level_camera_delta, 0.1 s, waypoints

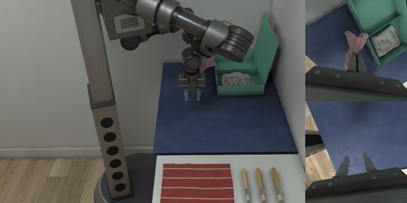R 91 940 1344, 0 99 11, 100 0 -9, 41. L 156 936 1754, 25 97 -2, 66 -19 -73, 3. Base. Camera 1093, -5 57 82, 100 9 0

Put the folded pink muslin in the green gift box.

R499500499500500502500 L501494503494481499502
